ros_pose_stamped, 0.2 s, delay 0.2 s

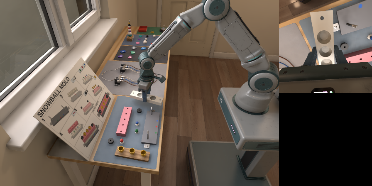R 579 -55 64, 0 0 -100, 33 94 0, 44. Base. Camera 556 713 740, 6 -76 -64, -100 -6 -3
pose: {position: {x: 0.5794, y: -0.0545, z: 0.0642}, orientation: {x: 0.169, y: 0.986, z: 0.000, w: 0.000}}
gripper: {position: 0.0439}
base: {forward: 0.0000, left: 0.0000, turn_left: 0.000}

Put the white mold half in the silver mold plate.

pose: {position: {x: 0.5767, y: -0.0318, z: 0.0995}, orientation: {x: 0.314, y: 0.949, z: 0.000, w: 0.001}}
gripper: {position: 0.0331}
